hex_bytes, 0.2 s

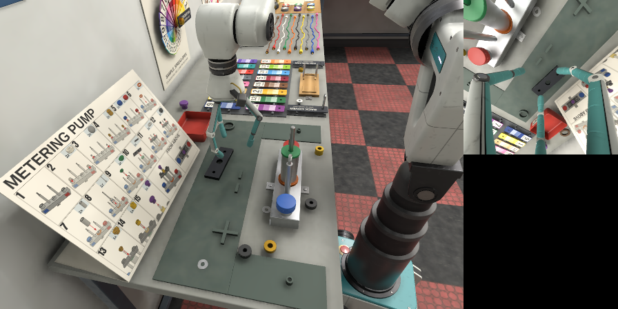R -34 450 551, 1 100 0, -100 1 8, 79, tips 0 -46 199, 40 23 200, -40 23 199. Base. Camera 550, -5 66 75, 100 7 0

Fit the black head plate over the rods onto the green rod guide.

78495392880880A9938BC800800800800800800800800800800800800
